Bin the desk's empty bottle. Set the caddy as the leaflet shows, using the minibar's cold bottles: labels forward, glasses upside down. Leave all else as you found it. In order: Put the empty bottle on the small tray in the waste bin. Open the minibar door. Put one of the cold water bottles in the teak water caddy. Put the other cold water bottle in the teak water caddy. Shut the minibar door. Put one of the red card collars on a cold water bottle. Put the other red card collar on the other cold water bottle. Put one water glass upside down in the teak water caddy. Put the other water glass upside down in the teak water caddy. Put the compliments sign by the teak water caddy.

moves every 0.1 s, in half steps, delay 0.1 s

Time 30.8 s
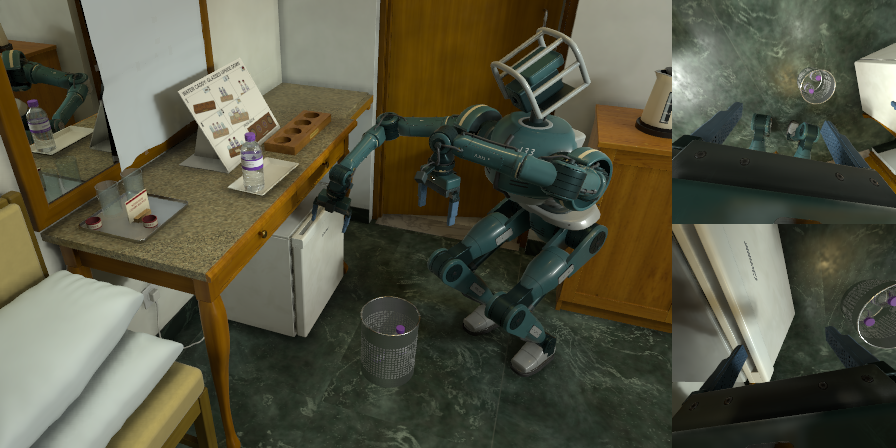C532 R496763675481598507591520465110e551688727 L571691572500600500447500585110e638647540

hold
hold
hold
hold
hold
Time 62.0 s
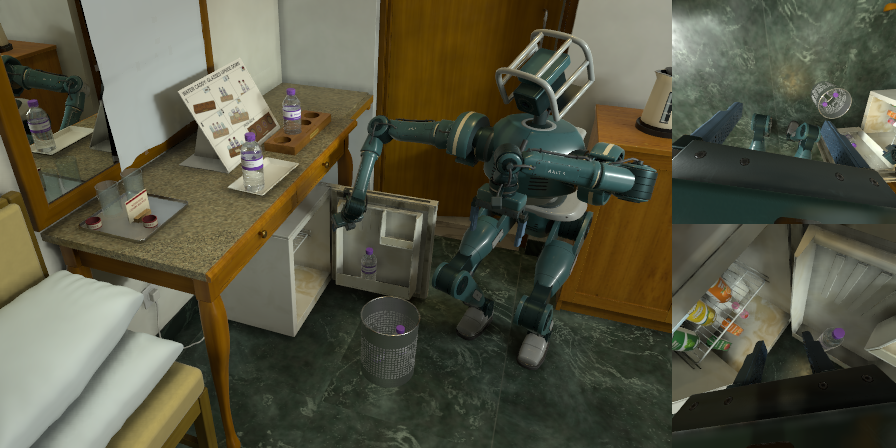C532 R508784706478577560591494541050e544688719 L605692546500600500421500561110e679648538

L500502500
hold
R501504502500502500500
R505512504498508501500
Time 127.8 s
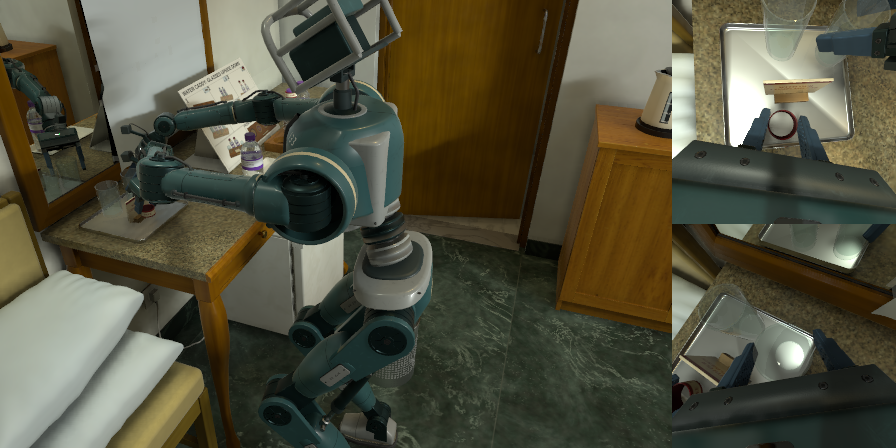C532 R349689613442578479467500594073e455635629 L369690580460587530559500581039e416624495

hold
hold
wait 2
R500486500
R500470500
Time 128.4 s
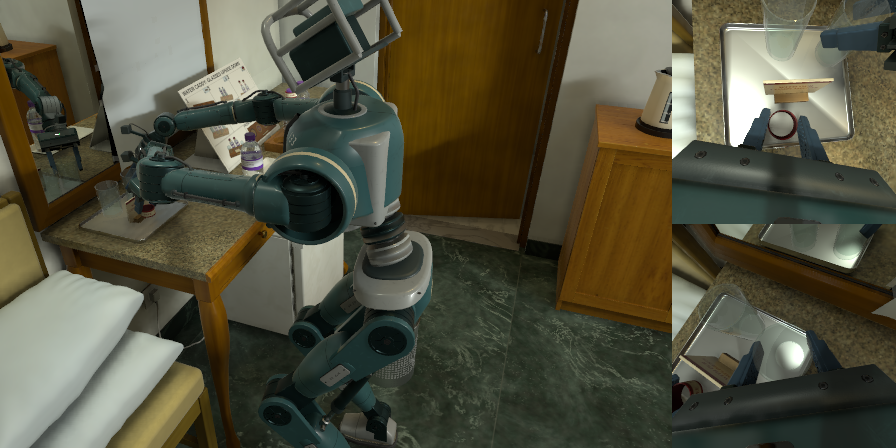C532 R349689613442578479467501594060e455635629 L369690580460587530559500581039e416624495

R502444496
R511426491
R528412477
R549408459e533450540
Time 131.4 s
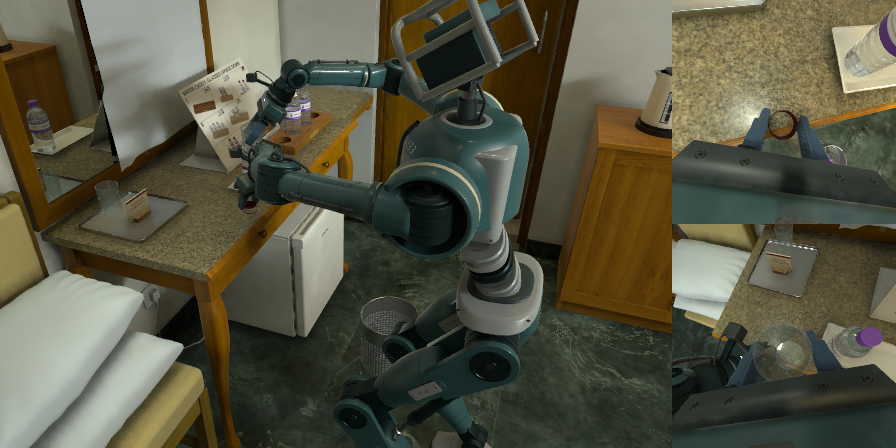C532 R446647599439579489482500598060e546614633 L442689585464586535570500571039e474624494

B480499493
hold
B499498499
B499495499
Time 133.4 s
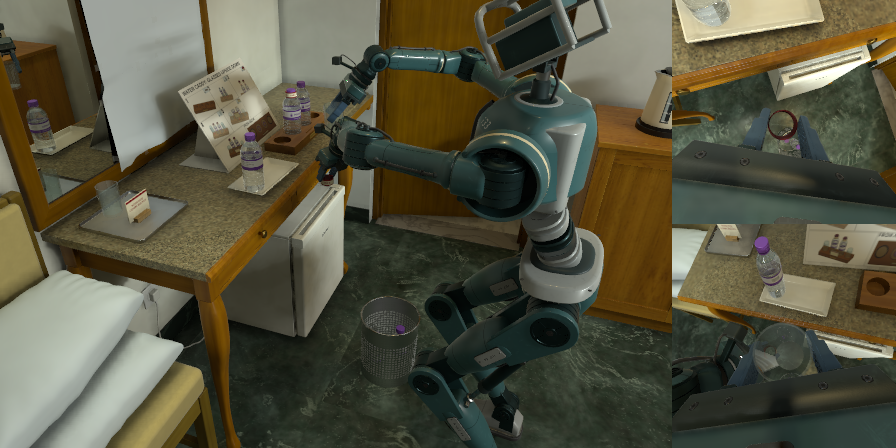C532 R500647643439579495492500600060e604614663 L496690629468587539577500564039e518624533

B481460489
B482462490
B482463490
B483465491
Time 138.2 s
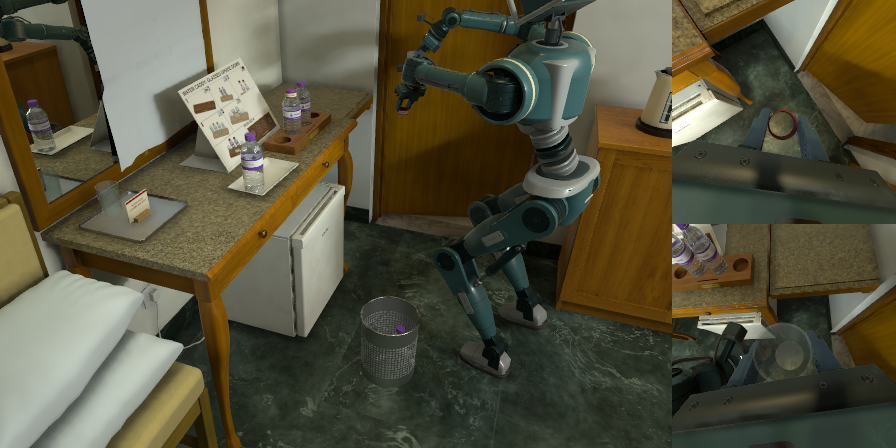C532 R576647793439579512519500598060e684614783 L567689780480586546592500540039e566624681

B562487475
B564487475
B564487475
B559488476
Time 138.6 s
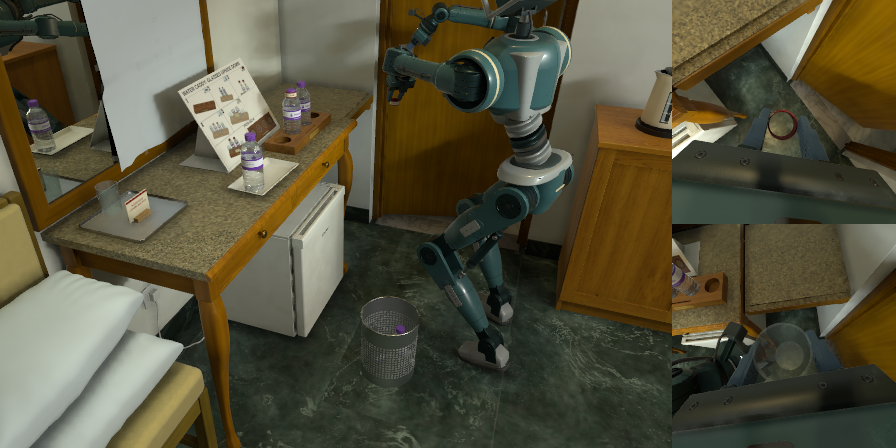C532 R570647821441579516526500596060e678614802 L561690809484587547594500534039e554624708

B551490479
B541492483
B529495488
B516497494
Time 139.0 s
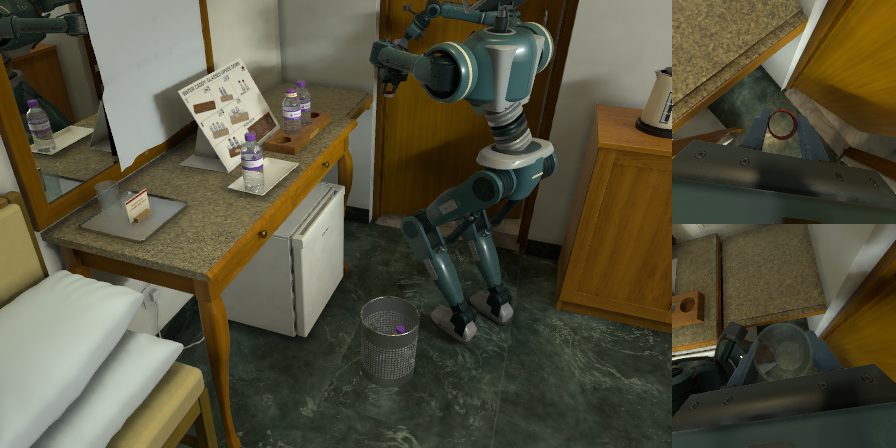C532 R567648843442579519532500595060e674614820 L558690831486587548596499528039e544624733

hold
hold
hold
L500500500
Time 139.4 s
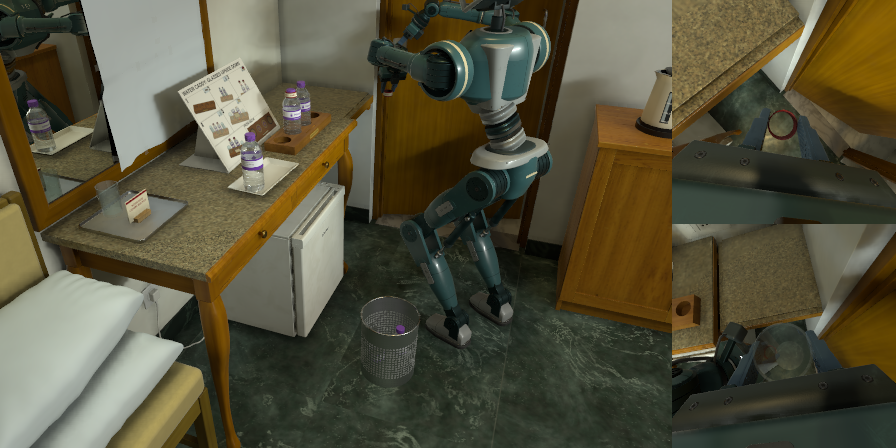C532 R567647845442579520532500595060e673614823 L557690833487587548596500528039e542624738

hold
hold
L493494493
L481488481
L461476466500498500500
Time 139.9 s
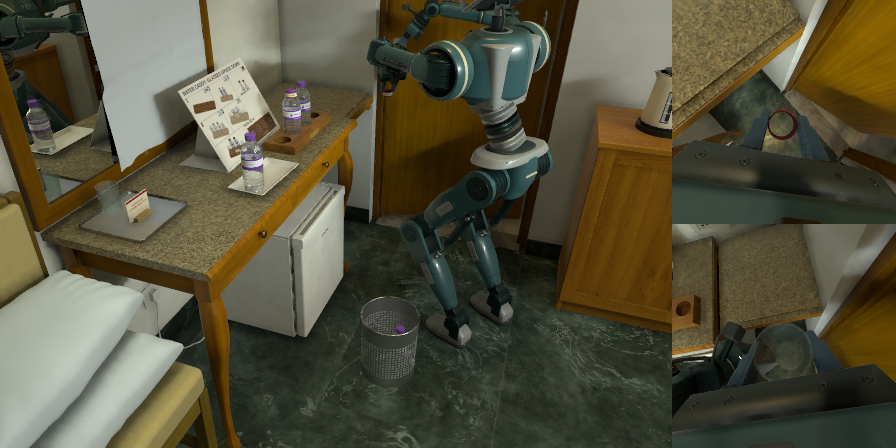C532 R567648845442579520532500595060e673614823 L556689833486587548596500528039e542624737

L447466451
L432456439499498498500e431460437
L423448433
L417444430
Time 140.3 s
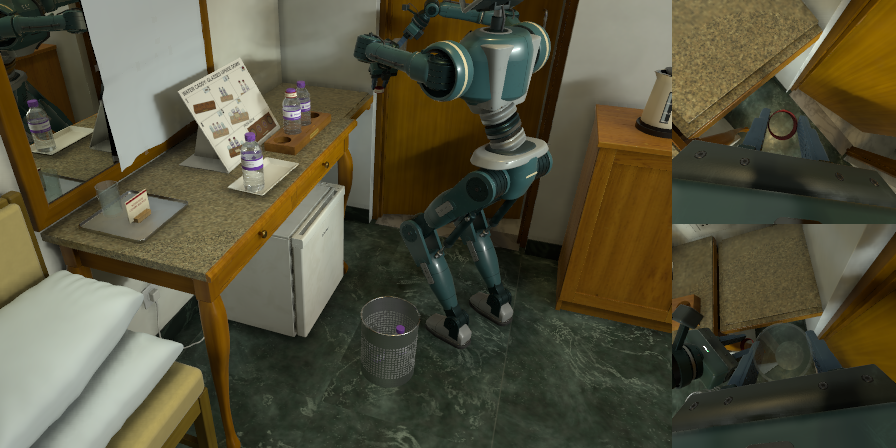C532 R567648845442579520532500595060e673614823 L545681822486586548596499529039e530618728

L417442430497498499500
L415442431e450466418
L417442434
L414442434498498501500
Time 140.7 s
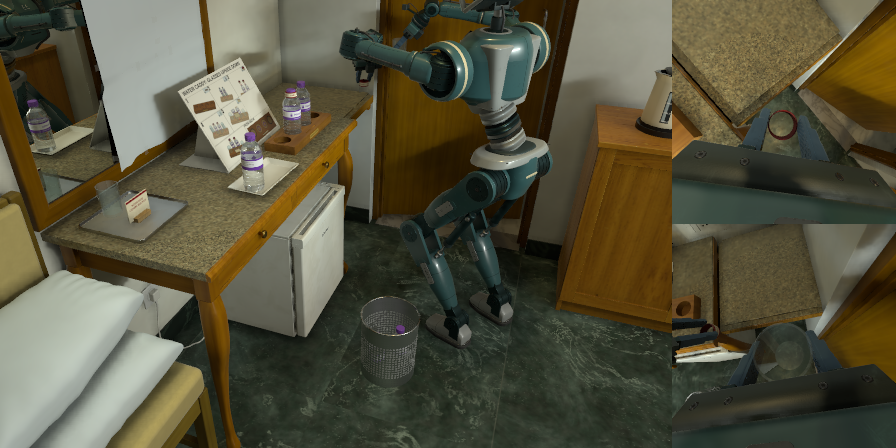C532 R567647845442579520532500595060e673614823 L527669807486587547595499530039e518611712

L413444432
L413444432500498500500e474480419
L413446432500498500500
L413450432498496501500
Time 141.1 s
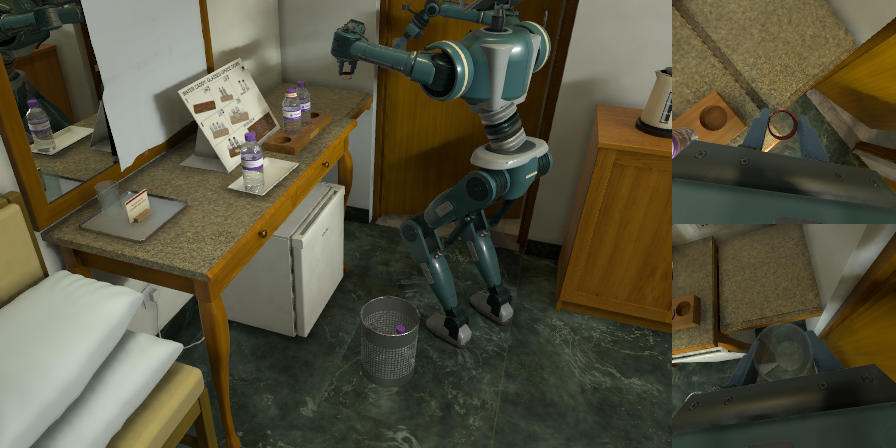C532 R567647845442579520532500595060e673614823 L510657793485587547595499531039e511607695

L412454431498496501500
L408456428500496500500
L409460425500494500500e495494437
L411466424501492502500
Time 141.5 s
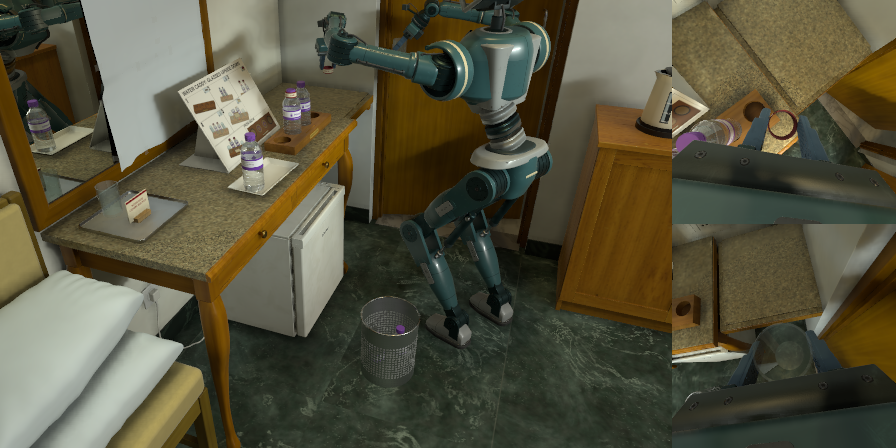C532 R567648845442579520532500595060e673614823 L491648778484587547594499534039e508606680

L412472423501492502500
L417482427501492502500
L429488439500494500500
L450494456500494500500
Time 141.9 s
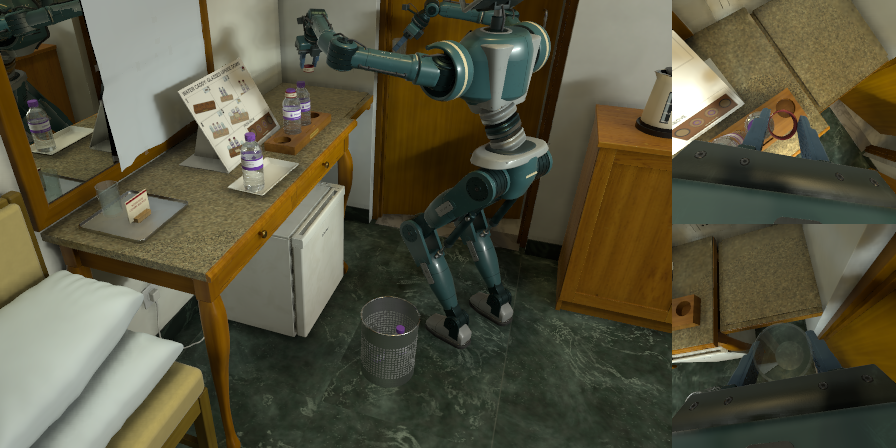C532 R567647845442579520532500595060e673614823 L474643762481587546592500539039e508607667

L470498472
L487500487
hold
hold
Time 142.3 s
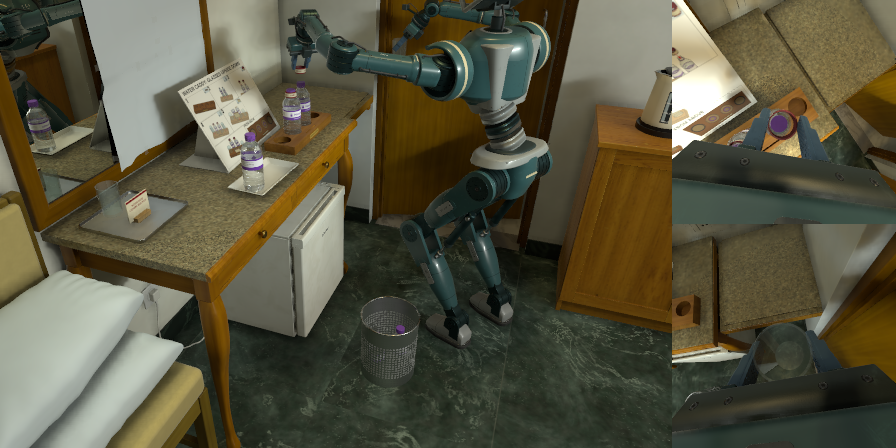C532 R567648845442579520532500595060e673614823 L468642757480587546591500541039e508608664

hold
L500498500
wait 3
L500512500
L502522499
L501534497e500504493
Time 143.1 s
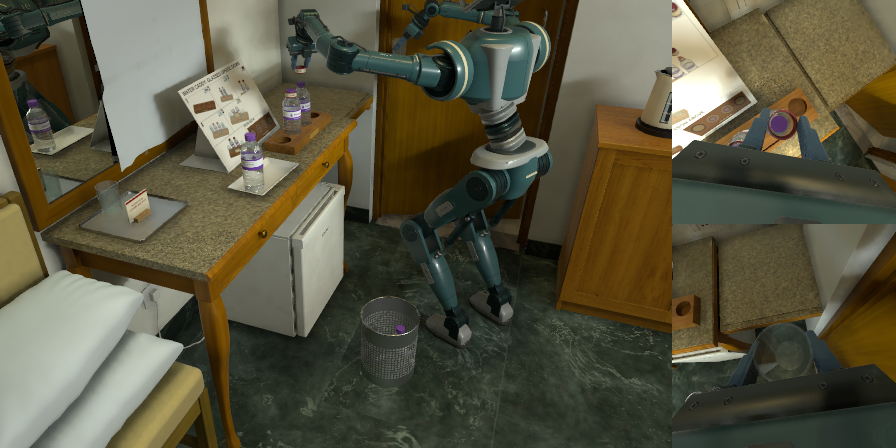C532 R567647845442579520532500595060e673614823 L468643757480587546591500540039e508608664

L499536498
L499534498
L499532498
L500532500
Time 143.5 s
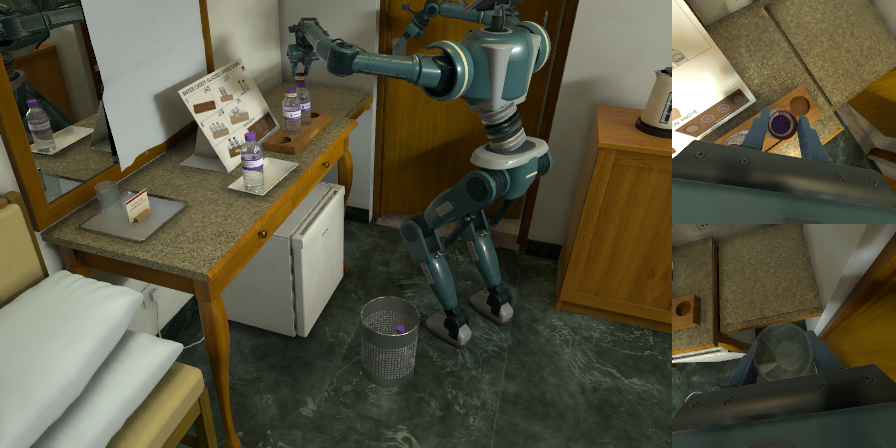C532 R567647845442579520532500595060e673614823 L468650757480587546591500540039e507610662

L500530500
L502526499
L500520500
L500512500
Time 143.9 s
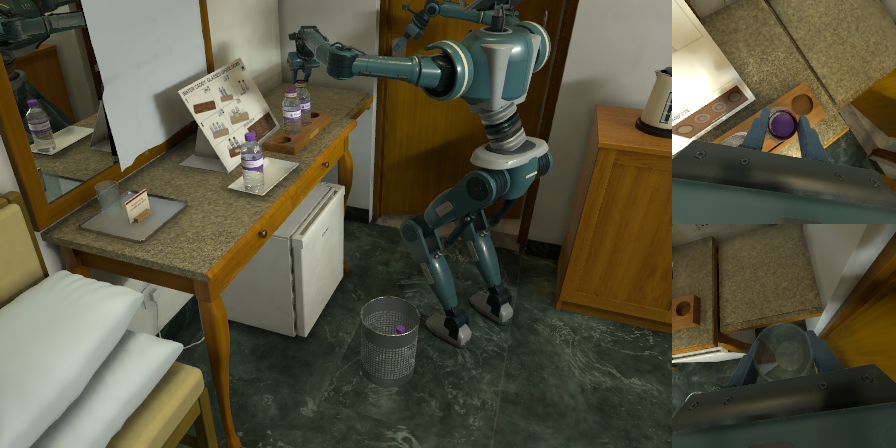C532 R567648845442579520532500595060e673614823 L468656757480587546591500540039e507612662

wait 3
L500500500
hold
L501500497
hold
hold
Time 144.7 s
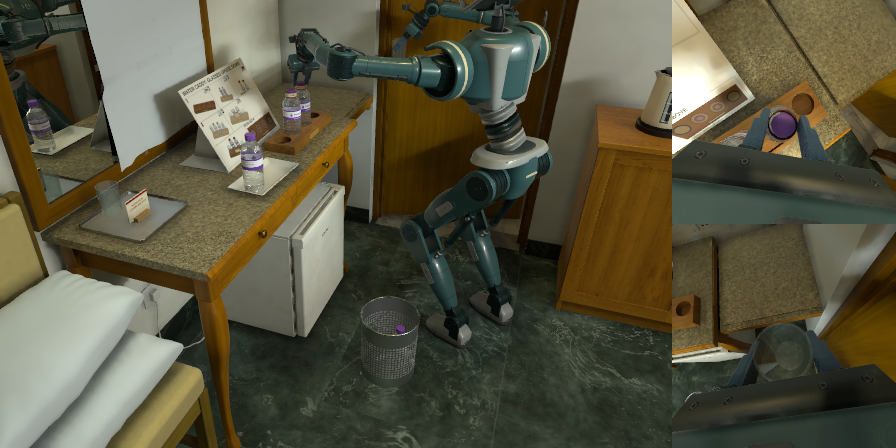C532 R567648845442579520532500595060e673614823 L468658757480587546591500540039e507612662

hold
L501500502501500502517
hold
L500500500
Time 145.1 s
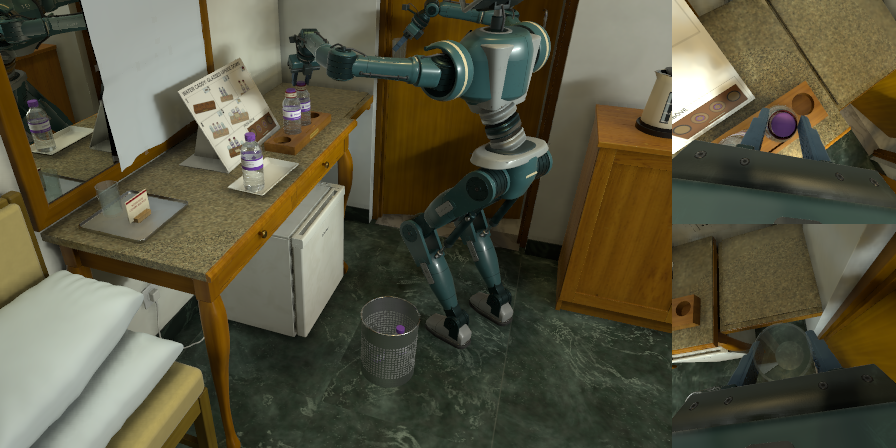C532 R567648845442579520532500595060e673614823 L469658757479586546591500540046e507613661

hold
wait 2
R495500492494500502500 L501488494
R489500479485500507500 L503474491502500499529
R477500460471502514500 L514450484502500496500
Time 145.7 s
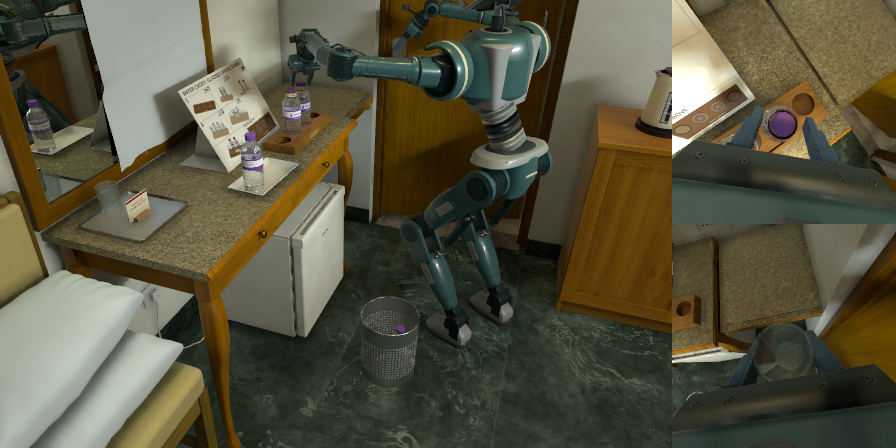C532 R567648844441579519532502595060e673614823 L469657756479586546591500541056e507612661

R466500443458502520500 L529438482506500491500
R454500425443502525500 L565440494521500477500
R448498412433504529500 L601458509536502460500e512510442
R444496405430504531500 L625468517548504450500
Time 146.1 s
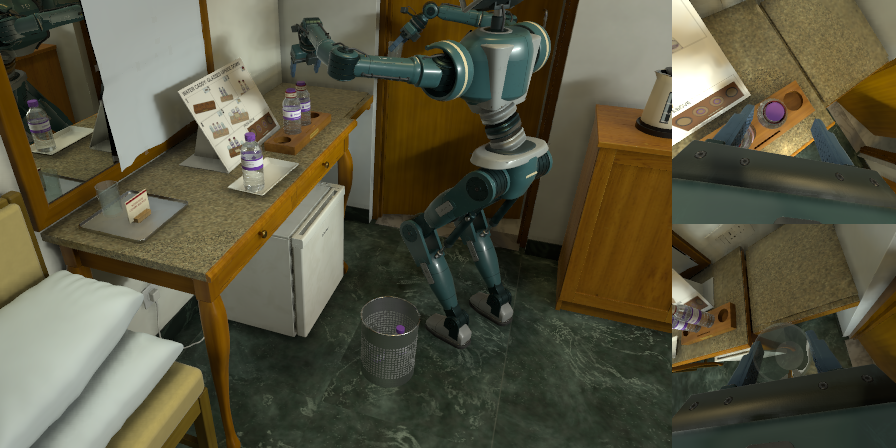C532 R560648833432573498532532589060e671619823 L475646754486584552591490540085e508611655

R443494408430504531500e486554497 L632472520552504445500
R443494408428502532500e484562494 L635476520554506444500
R444492410429504534500 L631480522552506445500
R446492413431504533500 L618484524545504452500
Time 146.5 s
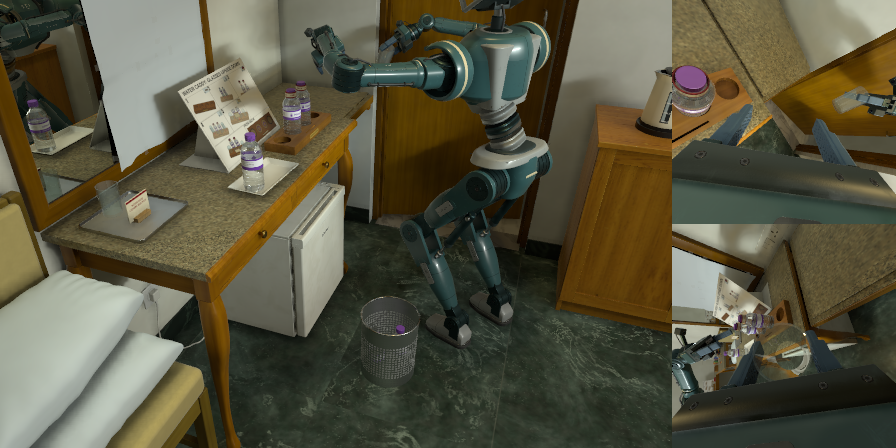C532 R548646814418547468522578559060e667631822 L502640758515560579580446526085e512617643

R447490415430504531500 L599488524538502459500
R447492415428502532500 L571492521525500469500
R450494418430504531500 L542498513516500480500
R456494428439504527500 L520498506
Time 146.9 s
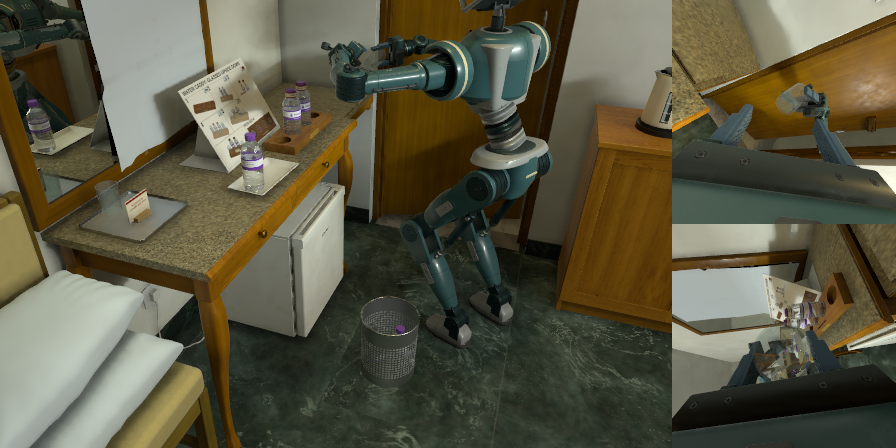C532 R538644795411508456503599512060e661651817 L522637763529530591561421507085e514621638

R465494442450504523500
R474496460463502517500
R485498476478500510500
R493498490489500505500
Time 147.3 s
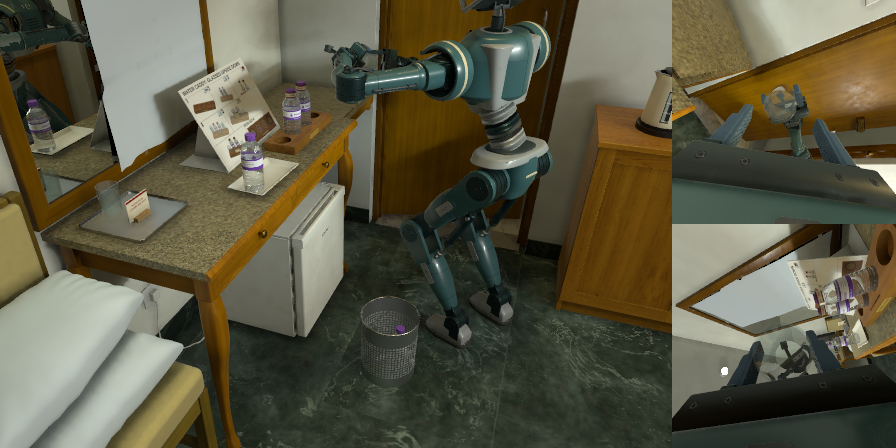C532 R530643783411477461486596474060e652672802 L525637764530526592558419504085e514622638

hold
hold
hold
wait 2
R501500497
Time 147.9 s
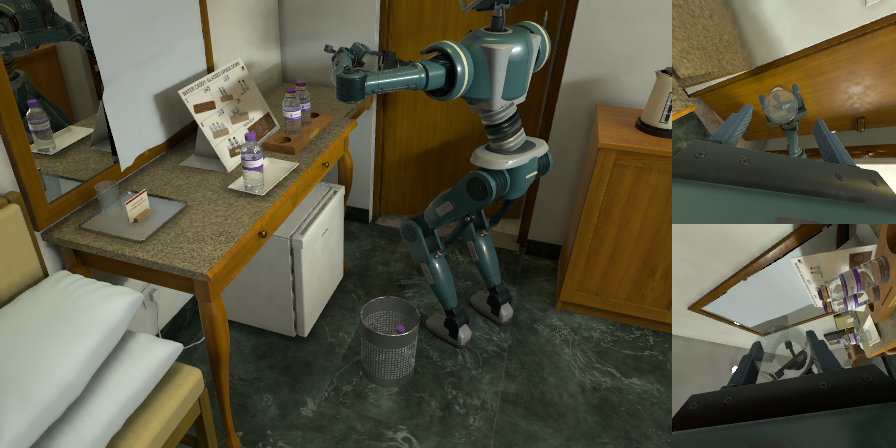C532 R529643782411473462484594469060e651674799 L525637764530526592558419504085e514622638

hold
hold
hold
L503506512502500499500
L505510526
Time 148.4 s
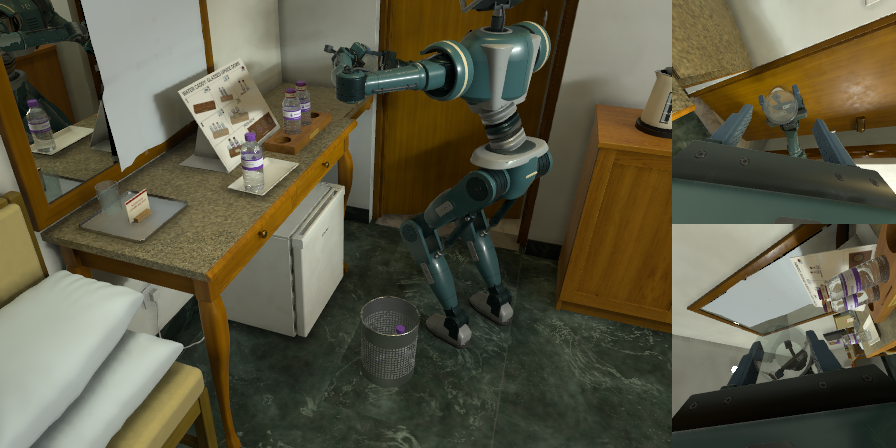C532 R529643782411473462485594469060e651674799 L525637764530526592558419504085e514622639

L507514536500498500500
L510516541
L513514542
R500498500 L513512542e485494543
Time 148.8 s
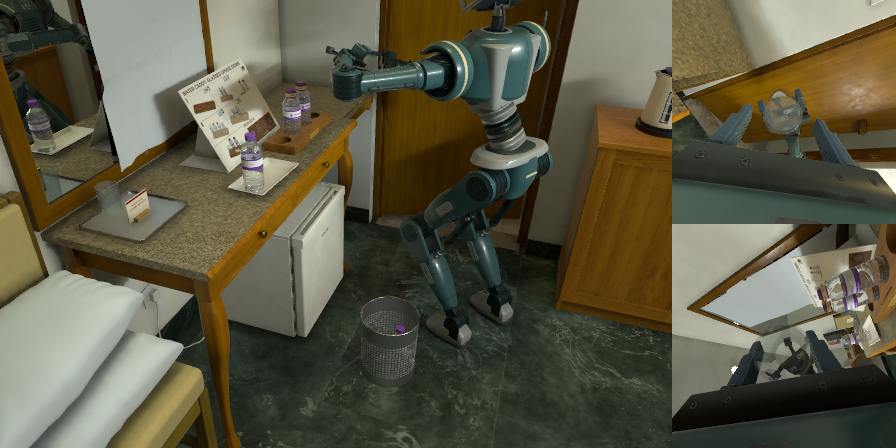C532 R529643782411473462485594469060e651674799 L526639771529525592558418504085e511622645

Re502494506 L512508537e489490538
L510508530e492492532
L505506516e496498519
Le499498506
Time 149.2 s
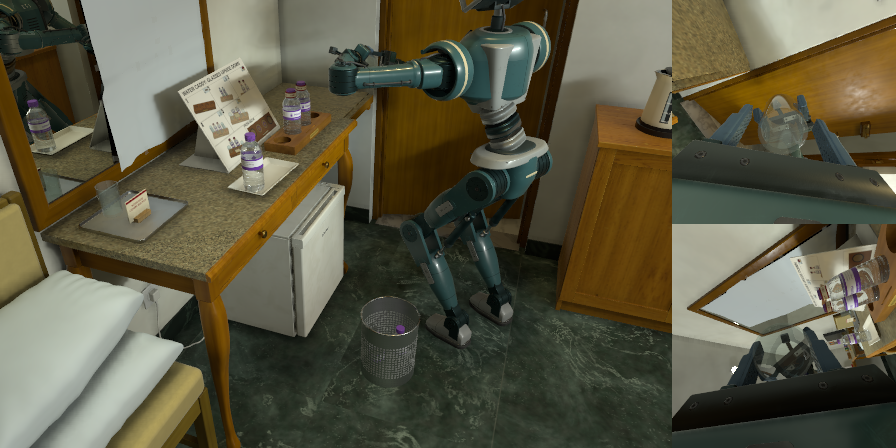C532 R529643782411473462485594469060e651673800 L529642778529525592558418504085e508621653

hold
L500500500503500501461
hold
L500500500500500500500
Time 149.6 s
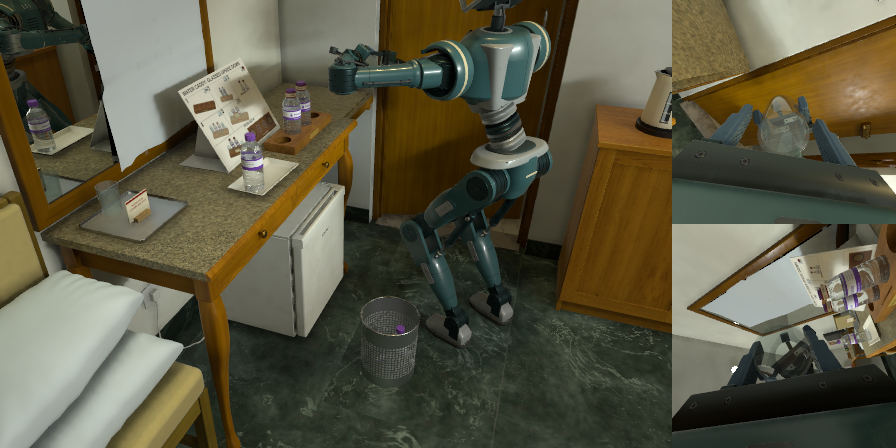C532 R529643782411473462485594469060e651673800 L529642779529525592558419504082e508621654

hold
hold
hold
hold
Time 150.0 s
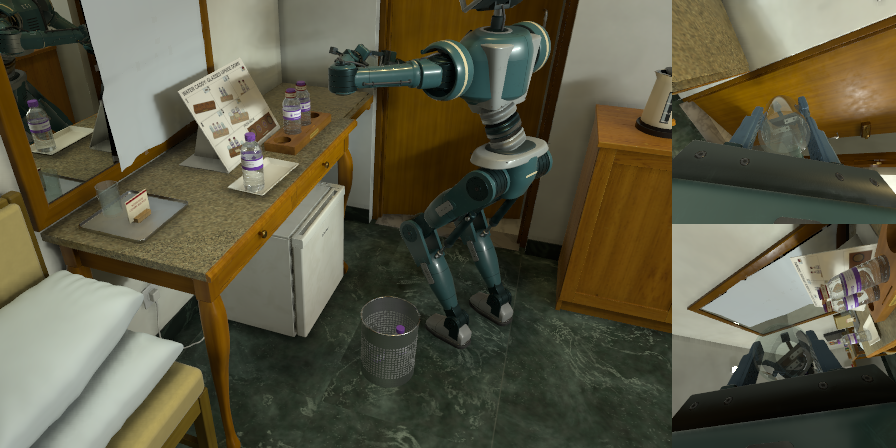C532 R529643782411473462485594469060e651673800 L529642779529525592558419504057e508621654

hold
R500500500500500500525
hold
hold
hold
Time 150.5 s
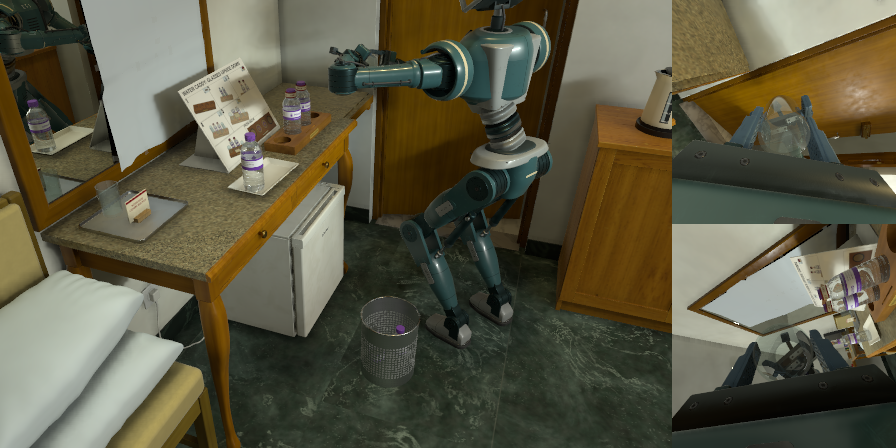C532 R529643782411473462485594469074e651673800 L529642779529525592558419504057e508621654

hold
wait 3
R505504508 L495496489
R510508520 L490492480
R519516537 L479494475494500502500
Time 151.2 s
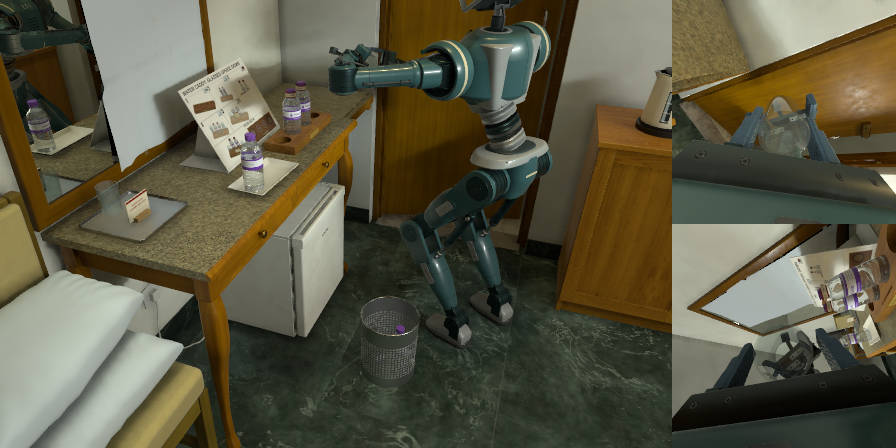C532 R529643782411473462484594469085e651673800 L528642778529525592558419504057e508621653

R525520546 L470502476486502504500
R521518544 L451520487470506510500
R514510529 L436540501458512515500
R507506515 L420556516445518526500e486460581
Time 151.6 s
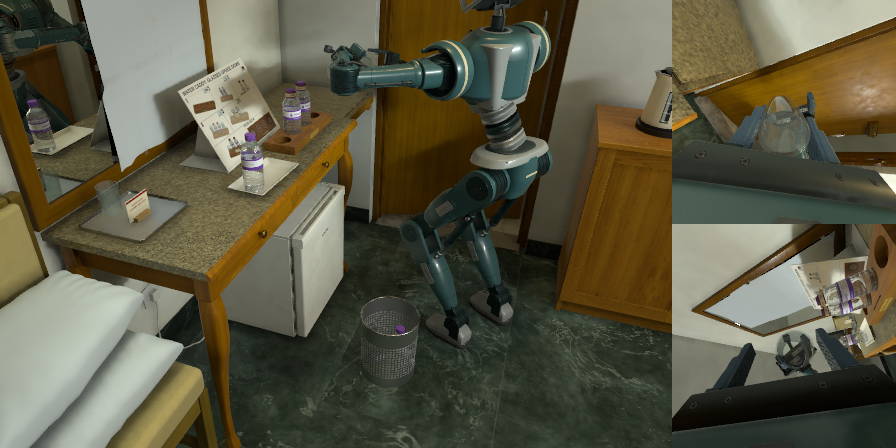C532 R534646790411473462484594469085e655675800 L522643774530535589561421511057e509619650

L409566525442522535500
L405566530444524543500
L405572533448528548500
L405574523453528552500
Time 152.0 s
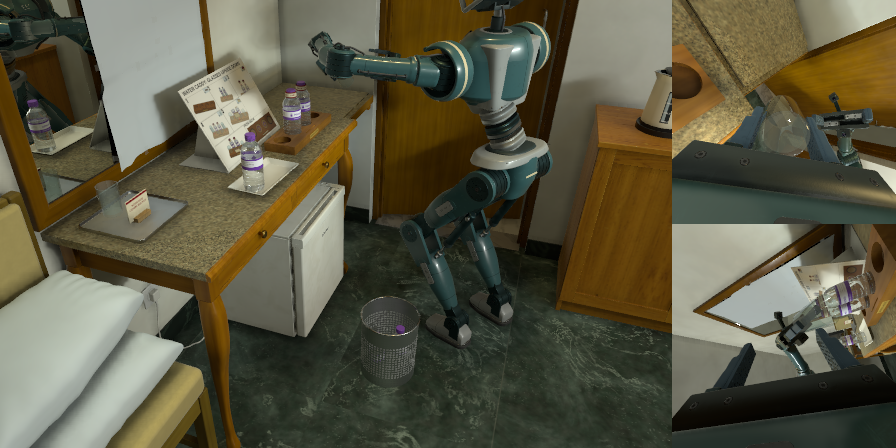C532 R534647792411473462484594469085e656675800 L504656778529573562579445528057e506612671

L406574509455528553500e523486613
L412566490461524547500
L425556477466518539500
L446544475477512527500
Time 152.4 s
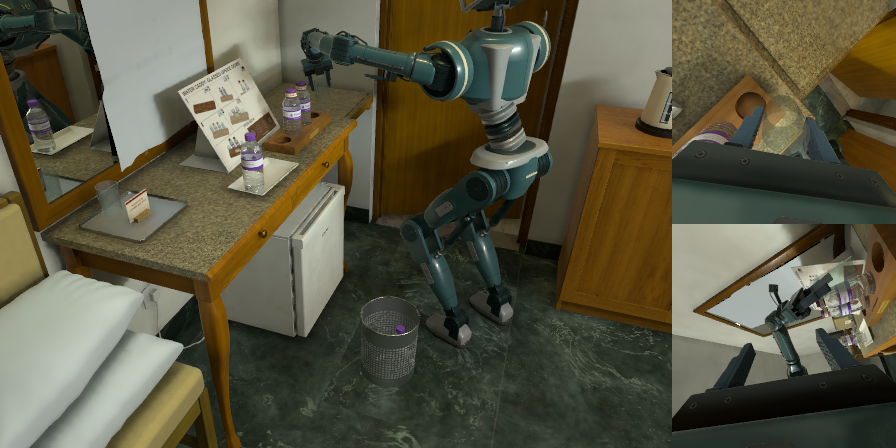C532 R534647792411473462484594469085e656675800 L485670780509595530596484522057e510610695

L468528483486508516500
L485512491493504507500
hold
hold
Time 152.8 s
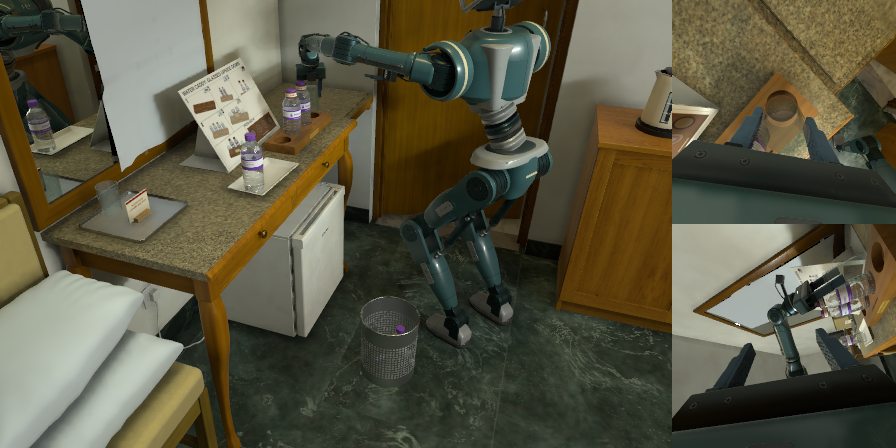C532 R534647792411473462484594469085e656675800 L477677775498598517599499517057e512612699

L501500502
hold
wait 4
L499506503
L500512504498500501500
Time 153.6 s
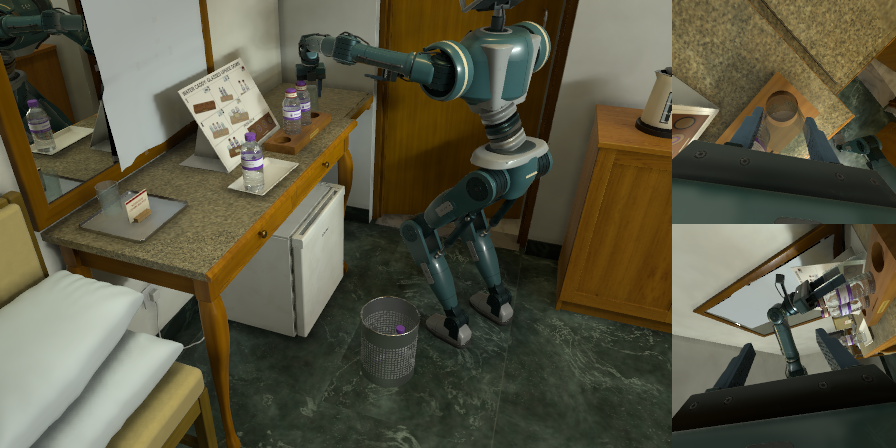C532 R534647792411473462484594469085e656675800 L477677776498598517599499517057e512612700

L499518506
L499520506
L499520503
L501514502
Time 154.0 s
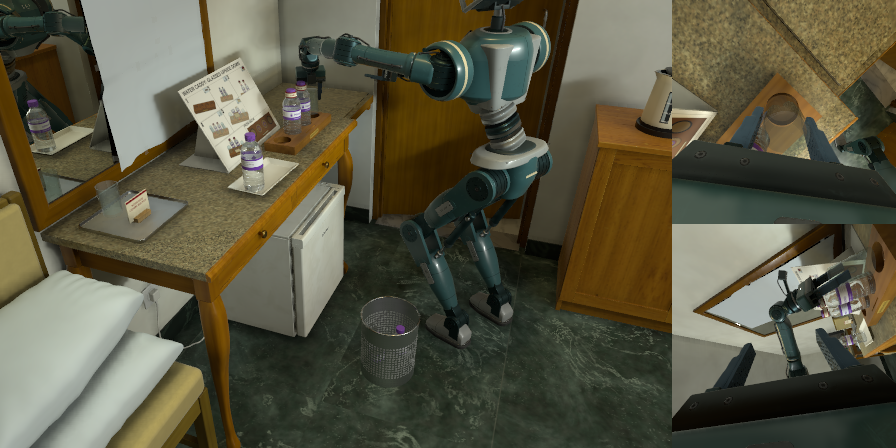C532 R534647792411473462484594469085e656675800 L477680777498599516599500517057e512614702

L500508500
hold
hold
hold
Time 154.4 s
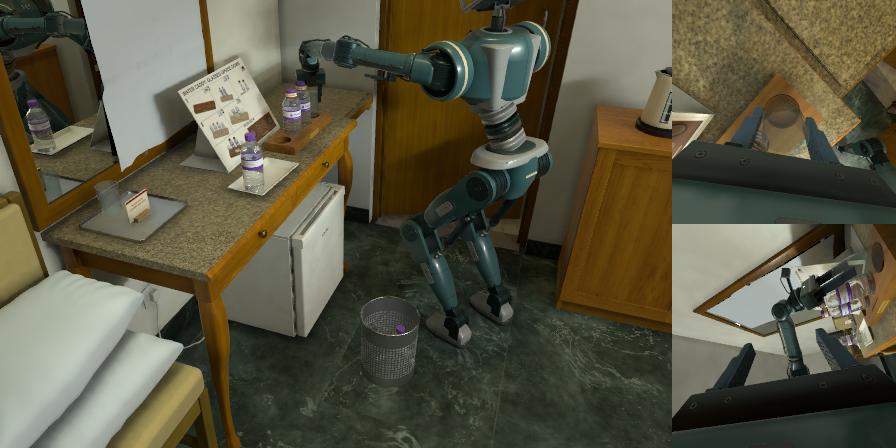C532 R534647792411473462484594469085e656675800 L477682777497599516599500517057e512615702

L500500500
L500504500
L500508500
L500510500
L500510500
